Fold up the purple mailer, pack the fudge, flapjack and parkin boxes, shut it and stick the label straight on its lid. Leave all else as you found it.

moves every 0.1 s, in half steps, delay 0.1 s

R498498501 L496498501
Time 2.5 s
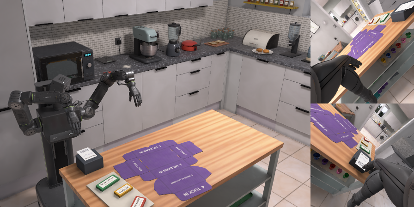C525 R387743661500600500553500415081t513490603i518589604m503590605r489590602l476588586e298701676 L469737747500600500447500585081t513510603i518411604m503410605r489410602l476412586e414721820

L498496501
R498492501e500492500 L498490501e500492500
R496484501e500484500 L498482501e500484500
R496472501e500474500 L496472501e500474500
R496464501e500464500 L496464501e500466500
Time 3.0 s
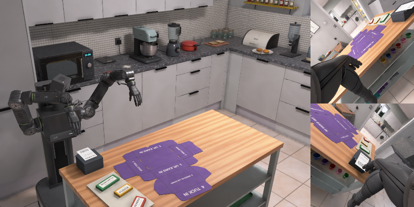C525 R387742661500600500553500415081t513490603i518589604m503590605r489590602l476588586e298700676 L469736746500600500447500585081t513510603i518411604m503410605r489410602l476412586e414720820

R496454501e500456500 L496454501e500456500
R498446501e500450500 L498446501e502448499
R498438501e502446499 L498436501e501444498
R498434501e502444499 L496434499e501442498
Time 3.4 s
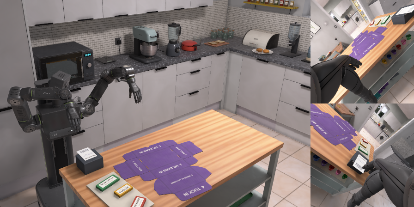C525 R387736661500600500553500415081t513490603i518589604m503590605r489590602l476588586e298694676 L469729747500600500447500585081t513510603i518411604m503410605r489410602l476412586e414713820

R496436501e500444500 L496436499e501442498
R496440501e500444500 L496440501e500444500
R496440501e501444502 L498440501e502444499
R498442501e501444502 L498440501e502444499
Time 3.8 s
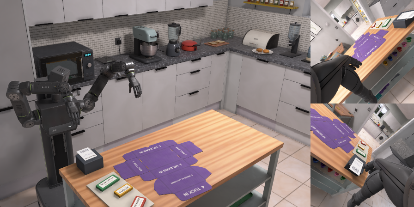C525 R387724661500600500553500415081t513490603i518589604m503590605r489590602l476588586e298683676 L469718746500600500447500585081t513510603i518411604m503410605r489410602l476412586e414702819

R498444501e500444500 L498444501e500444500
R498444501e500444500 L496444501e500444500
R496442499e500444500 L496442501e500444500
R496444499e500444500 L496442501e500444500
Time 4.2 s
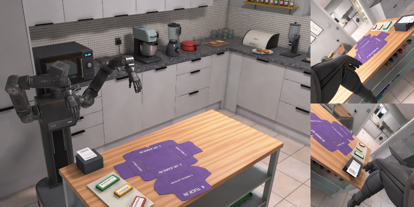C525 R387716661500600500553500415081t513490603i518589604m503590605r489590602l476588586e298676676 L469710746500600500447500585081t513510603i518411604m503410605r489410602l476412586e414695819

R496446501e500444500 L496444501e500446500
R496444501e502446499 L496442501e500444500
R498444501e502446499 L496444501e500446500
R498444501e502446499 L498444501e502446499
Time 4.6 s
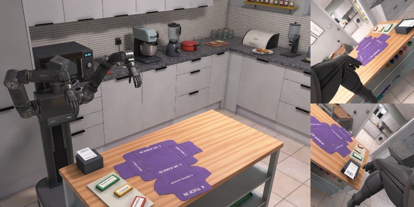C525 R387706661500600500553500415081t513490603i518589604m503590605r489590602l476588586e298665676 L469699747500600500447500585081t513510603i518411604m503410605r489410602l476412586e414684819

R496446501e502446499 L498446501e502446499
R496446501e500446500 L498446501e502446499
R496446501e500446500 L496446501e500446500
R496444501e500446500 L496442501e500446500
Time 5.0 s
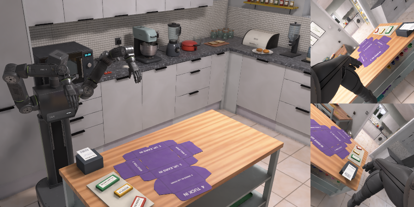C525 R387698661500600500553500415081t513490603i518589604m503590605r489590602l476588586e298658676 L469692747500600500447500585081t513510603i518411604m503410605r489410602l476412586e414677819

R496444501e502446499 L496442501e500446500
R496446501e502446499 L496444501e500446500
R498444501e502446499 L496444499e500446500
R498446501e502446499 L496446499e500446500
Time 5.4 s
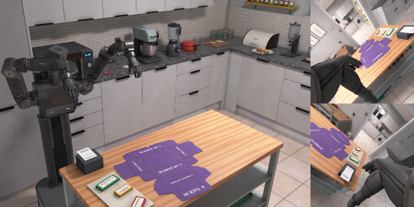C525 R387689661500600500553500415081t513490603i518589604m503590605r489590602l476588586e298649676 L469683747500600500447500585081t513510603i518411604m503410605r489410602l476412586e414668819

R498444501e500444500 L496444501e502446499
R496446501e500444500 L496444501e501446502
R496442501e500444500 L496442501e502444499
R496444501e500444500 L496444501e500444500
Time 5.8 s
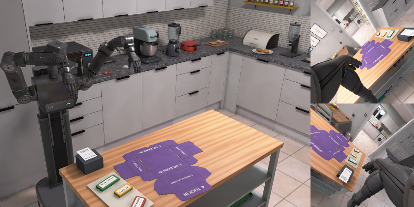C525 R387680661500600500553500415081t513490603i518589604m503590605r489590602l476588586e298638676 L469673747500600500447500585081t513510603i518411604m503410605r489410602l476412586e414657819

R496444499e500444500 L496444501e500444500
R496442499e500444500 L496442501e502444499
R496442501e500444500 L496442501e502444499
R496442501e500444500 L496442501e502444499
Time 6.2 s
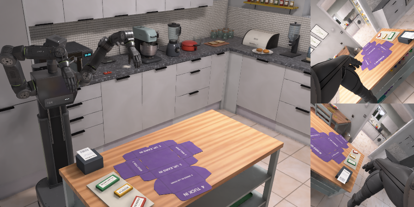C525 R387672660500600500553500415081t513490603i518589604m503590605r489590602l476588586e298631676 L469665747500600500447500585081t513510603i518411604m503410605r489410602l476412586e414650819

R496444501e502444499 L496444501e502444499
R496448501e502444499 L496446501e501446502
R496456501e502444499 L496454501e501448504
R496464501e502454499 L496462499e501458502
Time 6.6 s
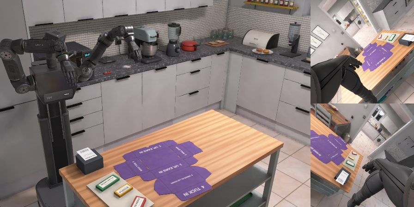C525 R387663661500600500553500415081t513490603i518589604m503590605r489590602l476588586e298622676 L469656747500600500447500585081t513510603i518411604m503410605r489410602l476412586e414641819

R496474501e502468499 L496474499e501470502
L498482501
L498490501
hold
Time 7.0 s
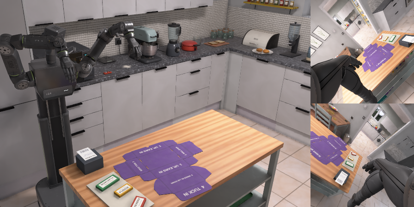C525 R387658661500600500553500415081t513490603i518589604m503590605r489590602l476588586e298616676 L469652746500600500447500585081t513510603i518411604m503410605r489410602l476412586e414636820

hold
R496496501
hold
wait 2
R498504499500498500500
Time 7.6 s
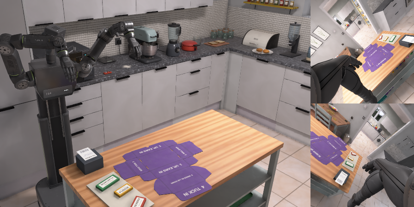C525 R387658661500600500553500415081t513490603i518589604m503590605r489590602l476588586e298616676 L469651746500600500447500585081t513510603i518411604m503410605r489410602l476412586e414636820

R499514498502494501500
R503530497504490505500e509520468
R505546496506484507500e512532448
R508562493509478508500e515548431
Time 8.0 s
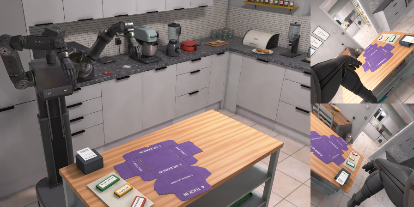C525 R387661660498600501556502417081t513490603i518589604m503590605r489590602l476588586e298617674 L469651747500600500447500585081t513510603i518411604m503410605r489410602l476412586e414635820

R508576491511472507500e513564419
R508588491512466507500e512582409
R506596492513464502500e510600401
R504604493513462500500e507618398
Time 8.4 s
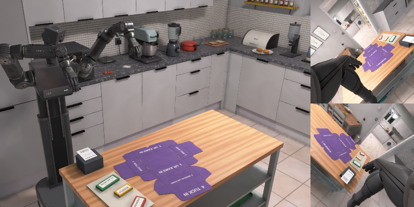C525 R389675659493599507570510430081t513490603i518589604m503590605r489590602l476588586e301630658 L469651746500600500447500585081t513510603i518411604m503410605r489410602l476412586e414636820

R502610491513462496500e502636401
R496614487515464493500e493654408
R490614482514470490500e482666420
R480616477511474486500e470678434
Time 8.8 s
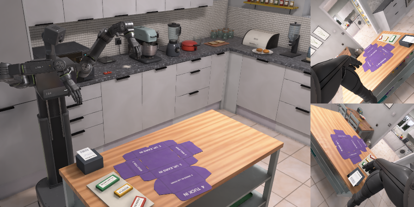C525 R390691658493599512582513444081t513490603i518589604m503590605r489590602l476588586e301646646 L469651746500600500447500585081t513510603i518411604m503410605r489410602l476412586e414635820

R472616471508480485500e456682451
R462616465506486484500e447682468
R453616462502494485500e434676489
R442616459498500486500e427666507
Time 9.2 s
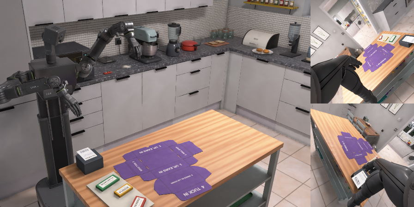C525 R385712652500599516589507455081t513490603i518589604m503590605r489590602l476588586e292682636 L469651746500600500447500585081t513510603i518411604m503410605r489410602l476412586e414636820

R433612458495504491500e421650522
R425608458492508494500e416630534
R419602462489508499500e418610541
R419592466486510502500e420592545
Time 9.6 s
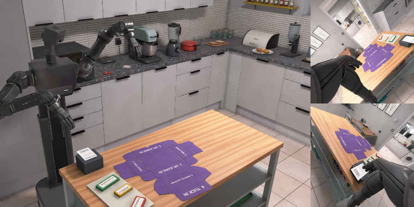C525 R375730645506599512588501452081t513490603i518589604m503590605r489590602l476588586e279705640 L469651746500600500447500585081t513510603i518411604m503410605r489410602l476412586e414636820

R420582470485510505500e427574547
R424570475485510507500e434558545
R431558479488508508500e443544540
R441546484490506507500e454532533
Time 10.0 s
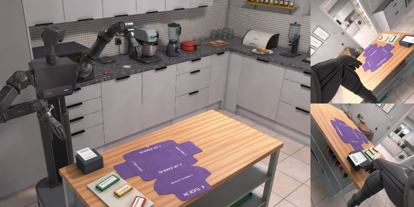C525 R364741640504600505585499448081t513490603i518589604m503590605r489590602l476588586e269714646 L469651746500600500447500585081t513510603i518411604m503410605r489410602l476412586e414636820

R455534489492504507500e466522525
R469522495493502506500
R483512499
hold
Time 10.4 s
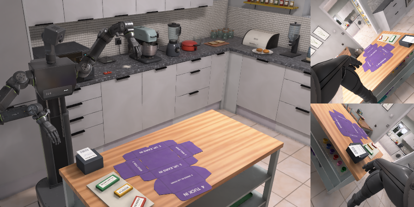C525 R357746638500600501584500446081t513490603i518589604m503590605r489590602l476588586e263718651 L469651746500600500447500585081t513510603i518411604m503410605r489410602l476412586e414636820

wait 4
R496498501
hold
hold
R497498503
hold
hold
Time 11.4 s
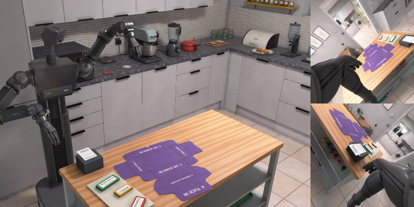C525 R356747638500600500584501446081t513490603i518589604m503590605r489590602l476588586e262718651 L469651746500600500447500585081t513510603i518411604m503410605r489410602l476412586e414636820

hold
L498500501
L502512501501500502500
L513536502504498505500e521516502
L527572500507496508500e540536502
L541612496510494512500e563558502
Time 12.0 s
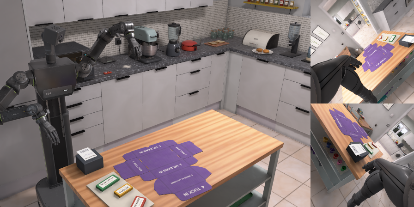C525 R356747638500600500584500446081t513490603i518589604m503590605r489590602l476588586e262718651 L470654746498600501446498584081t513510603i518411604m503410605r489410602l476412586e417638820

L546650486515496514500e580580497
L541684471518498518500e597600488
L527712450522502516500e605622475
L504730424521508515500e608638457
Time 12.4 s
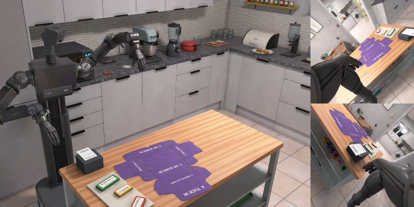C525 R356747638500600500584500446081t513490603i518589604m503590605r489590602l476588586e262718651 L476675745491599507445489583081t513510603i518411604m503410605r489410602l476412586e427648820

L475734397519516509500e606656437
L442730371516522504500e598664416
L409712350510528497500e584670397
L377686334500532492500e564662380
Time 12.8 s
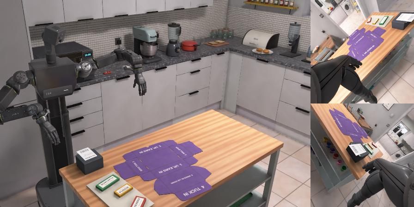C525 R356747638500600500584501446081t513490603i518589604m503590605r489590602l476588586e262718651 L475712731484597520452475584081t513510603i518411604m503410605r489410602l476412586e444671811

L350654330490536488500e543654374
L330618332482538489500e525640367
L319584344476536489500e508624368
L320552362472534492500e496606376
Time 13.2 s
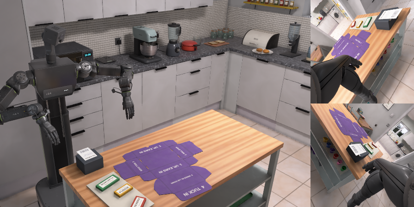C525 R356747638499600500584501446081t513490603i518589604m503590605r489590602l476588586e262718651 L451742701494598519469480593081t513510603i518411604m503410605r489410602l476412586e453702786

L336526385470530492500e487586389
L358510411472524496500e483566409
L391500437477518499500
L430496463
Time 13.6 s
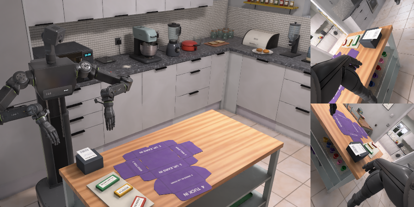C525 R356747638500600500584501446081t513490603i518589604m503590605r489590602l476588586e262718651 L428747683500600507483493598081t513510603i518411604m503410605r489410602l476412586e452712773

L463496482492506500500
hold
hold
L499500502
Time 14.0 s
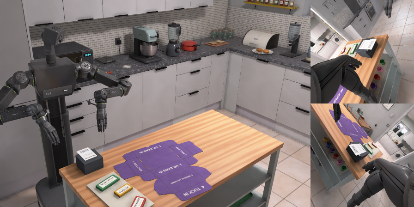C525 R356747638500600500584500446081t513490603i518589604m503590605r489590602l476588586e262718651 L419747678500600500488500599081t513510603i518411604m503410605r489410602l476412586e450716767

hold
hold
hold
hold
L499498504
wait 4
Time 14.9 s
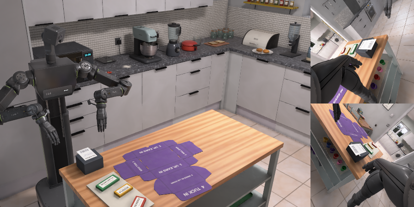C525 R356747638500600500584500446081t513490603i518589604m503590605r489590602l476588586e262718651 L419747678500600500488500599081t513510603i518411604m503410605r489410602l476412586e450716768

B502504500
B504510501
B508518502
B511525503
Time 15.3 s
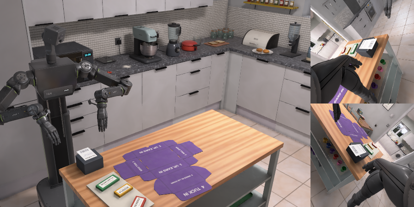C525 R359747639500600500584500446081t513490603i518589604m503590605r489590602l476588586e266718651 L423747679500600500488500599081t513510603i518411604m503410605r489410602l476412586e454716769

B513532504
B516538504
B518544505
B521549506
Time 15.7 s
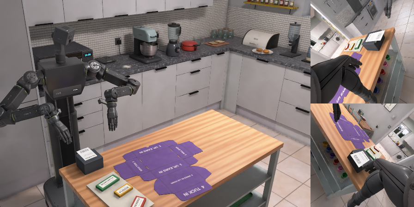C525 R375747641500600500585500447081t513490603i518589604m503590605r489590602l476588586e279718653 L438747682500600500487500599081t513510603i518411604m503410605r489410602l476412586e466716772

B522554506
B524558506
B526562507
B527565508
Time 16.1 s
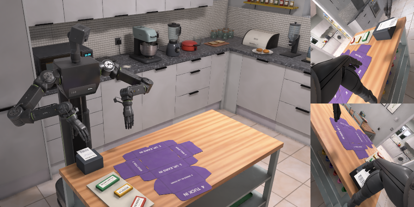C525 R402747647500600500586500449081t513490603i518589604m503590605r489590602l476588586e304718656 L464747688500600500485500599081t513510603i518411604m503410605r489410602l476412586e489716778

B528567507
R501498502 B528567507
B528568508
B528568508
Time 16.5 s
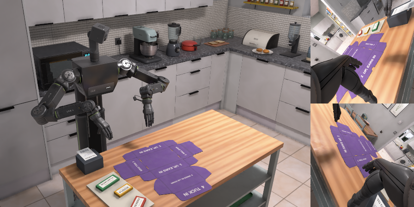C525 R439747655500600500587501451081t513490603i518589604m503590605r489590602l476588586e345718662 L500747698500600500482500598081t513510603i518411604m503410605r489410602l476412586e526716790

B528567507
B527565507
B526562507
B525559507
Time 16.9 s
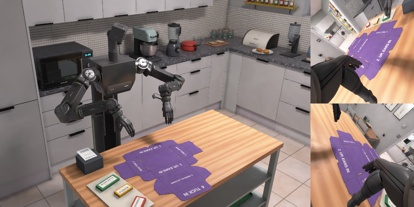C525 R467747661499600500588501453081t513490603i518589604m503590605r489590602l476588586e369718667 L528747706500600500480500598081t513510603i518411604m503410605r489410602l476412586e548716797

B523555506
B521551506
B519545505
B517539505
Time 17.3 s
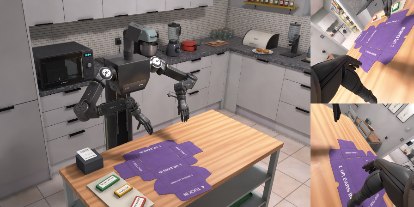C525 R493747668499600500589501454081t513490603i518589604m503590605r489590602l476588586e396718672 L553747714500600500479500598081t513510603i518411604m503410605r489410602l476412586e573716805

B514533504
B511527503
B508520502
B505513501
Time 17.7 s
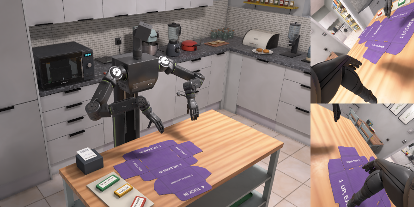C525 R509747672499600500589501455081t513490603i518589604m503590605r489590602l476588586e412718675 L568747719500600500478500597081t513510603i518411604m503410605r489410602l476412586e588716811

hold
hold
hold
R480514477500502500500t500502501i500499500m500499500r500498500l500499501e480480498 L481512472500502500500t500497501i500501501m500501500r500502500l500501501e501502468 B500500500
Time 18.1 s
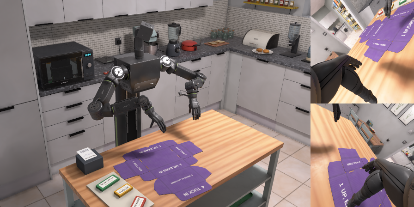C525 R510747673500600500589500455081t513490603i518589604m503590605r489590602l476588586e416718676 L569747719500600500478500597081t513510603i518411604m503410605r489410602l476412586e591716812

R468528455500504500500t500511503i500495502m500497501r500496500l500498501e458468500 L472528448500504500500t500489503i500506502m500503501r500504500l500502501e496512439
R453538435500506500500t500501500i500497501m500499500r500497500l500498501 L460540424t500499500i500502500m500501500l500502501e487526416
R445542427500506500500t500512502i500490502m500495500r500497500l500498501 L456542415500506500500t500487502i500507501m500505500r500503500l500502501
R440542426500506500500t500499500i500498500m500499500l500501500 L451542413499506498500t500501500i500499500m500501500l500499500
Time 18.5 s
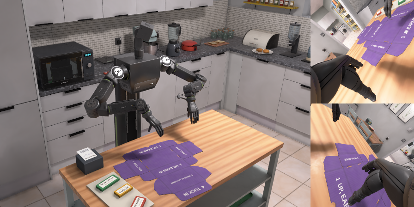C525 R506751666499600500588501453080t513494605i518585606m503588606r490586602l476586587e411714676 L566751711499600501479499598078t513505605i518416606m503412606r490414602l476414587e590717805

R440542426499506498500t500501500i500499500m500496500r500497500l500499501 L449542415498506499500t500499500i500499499m500504500r500503500l500501501
R443542429499506498500t500504501i500499500m500498500l500497502 L452542416498506499500t500503499m500503500
R445542429498506499500t500517501i500492501m500495500r500496500l500495502 L452542416498506501500t500500499i500499499m500504500r500504500l500504502
R445544429498506501500t500500499i500499499m500497500l500497501 L454542416498506501500t500499499i500498498m500503499l500504502
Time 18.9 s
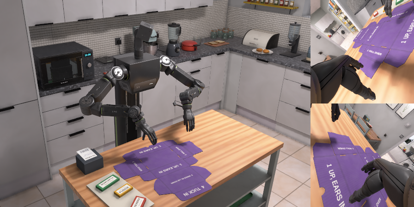C525 R496758654500600501587500451069t513500606i518580606m503584606r490583602l476583588e403710678 L558758697500600501483499598071t513503605i517420607m503417606r490417602l476415588e585723790

R445544427498506501500t500500499i499500500r500496500l500497501 L451542414498506501500t500497500m500504500r500504500
R445544427500506500500t501513499i500493500m500494500 L453542414498506499500i500494498m500501500r500502500l500502501
R445542427500508500500t500498499i500498500m500496500r500497500l500497501 L454542416498506499500t500485501i500501500m500504500r500502500l500502501
R446542431t500495499m500497500 L454542418t500498500i500497498m500503500r500502500l500503501
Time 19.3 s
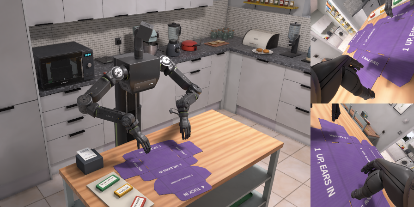C525 R488766642500600501585500448053t513511606i517574606m503578606r490579602l476580590e399708680 L550765683500600501486499599066t513499605i517420607m503420605r490421602l476419590e578727777

R449542436498506501500t500501499i500500499m500497500r500498500l500498501 L458542423499504498500t500500499i500502498m500503500r500503500
R459540446498506501500t501517498i500493500m500494499 L464542436500504500500t500499500i500495499m500502500r500501500
R468540457t500499500i500501500m500499500 L471542452498504501500t501481499i500504501m500506500r500501500e459500454
R480538475t500491500i500503500m500502500l501498501 L483540470t500502500i500498499m500501500e470502471
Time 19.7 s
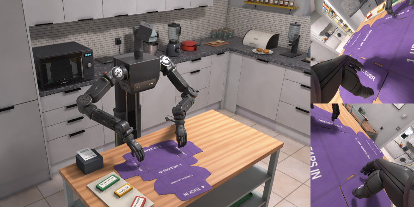C525 R480773631500600501583500445044t513515605i517571606m503573605r490577602l476577591e398708681 L544773670500600501488499599059t513494605i517420607m504424605r490423602l476422590e568729765

R490536488 L492536486i500501498m500499500
R495524497l501500500 L496524495i501502498
Rl500501500
Li500501500
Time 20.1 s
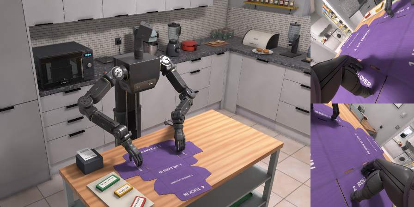C525 R478777628500600500583500444059t513504605i518576606m504575605r490576602l477576591e400710681 L542777667500600500489500599057t512495605i518424605m503426605r490424602l476422590e565729762

Rt499498499 L501510502t500503499m500498500
Lt500504499
Rt499497499
R508508514m499500501 L509508516t501504500m500497501
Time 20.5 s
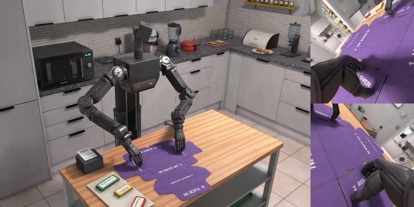C525 R478777628501600500583499444060t513504604i518576606m504576605r490576602l477577591e400711681 L542777667500600500489500599058t512495604i517424605m503426605r490424602l476422590e564729761

R527508534501498502500t499498500i500500499 L523508541502498499500
R544508556501496502500 L537508566502496499500t501504500i500501500
R555508571502494501500 L548508584502494499500t500503500
R559508578502494501500t502500501 L552508591502492499500
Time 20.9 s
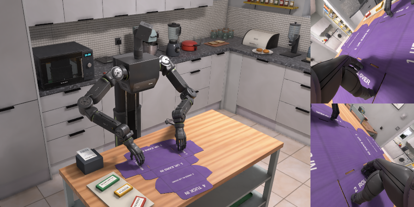C525 R482777633501600499584499445062t511501604i517576605m502575605r490576602l477577591e400712681 L545777673500600499488501599063t513498604i517424605m504421605r490424602l476422590e567730766

R557508577502492501500t502501501i500500501m501501501 L551508591502492501500t500498500m499500501
R557508577t502501501m501501501 L548508590502492501500t500490500i500503500m499502500
R557508577502494501500 L547508588502494501500t500483500i500507500m500504500
R559508576502494499500e527528500 L549508587502494501500t501481499i500509500m500507500e540492584
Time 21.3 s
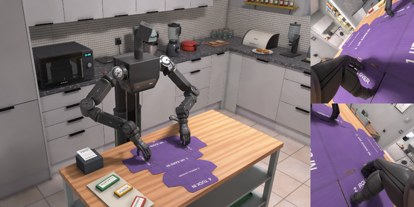C525 R491777644500600499586499448062t512501605i517576606m502575605r490576602l477577591e402715681 L553777687500600499484501599059t512495604i517426605m503421605r490424602l476422590e575732779

R559508576502492499500t502510500i500495500m501499500 L549508587502494501500t502490500i500504500m500506500e538488585
R559508578502492501500t502521499i501490500m501496500 L549508587500494500500t502500500i500499500m500503500e535486588
R559508578502492501500t503532497i501486500m501493500 L548508590502494499500t501505501i500497500m500501500e531484589
R559508578500492500500t504524498i500490500m500495500 L548508590502494499500t501508501i500497500m500499500e527480588
